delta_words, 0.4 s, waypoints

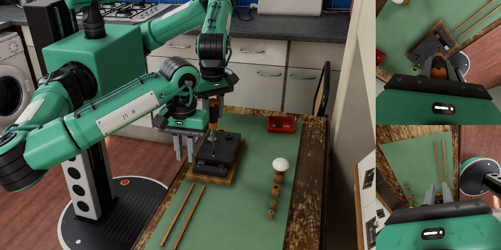R -30 496 693, 1 100 0, -95 1 31, 19. L 51 506 909, 0 100 -1, -93 0 -37, 31. Base. Camera 1469, -2 51 86, 100 5 0

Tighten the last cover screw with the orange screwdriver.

R right 0 L up 1 away 1 ccw 56 tipleft 1 close 31 B500500500
